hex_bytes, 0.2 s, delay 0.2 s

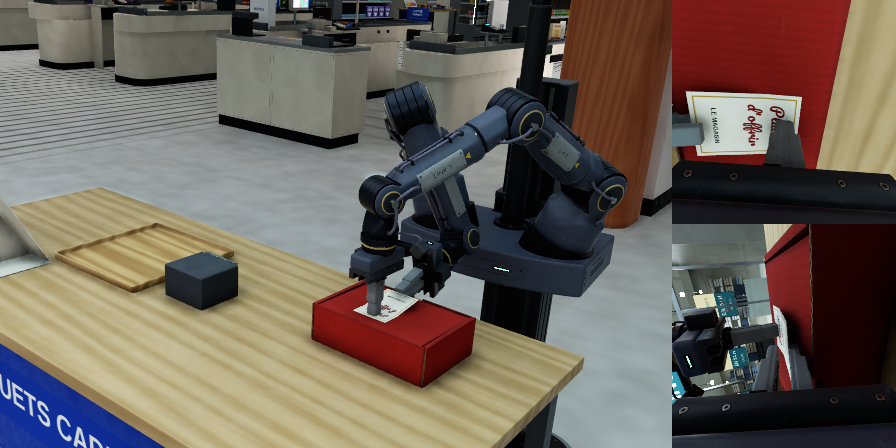R 164 606 1369, -61 27 -74, 18 96 21, 12. L 104 610 1296, 0 100 1, -64 1 -77, 0. Base. Camera 702, 2 32 95, 100 -5 0

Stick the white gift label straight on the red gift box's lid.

93B75A76F75080A805E3A80C77C77D800800800FFF800800800
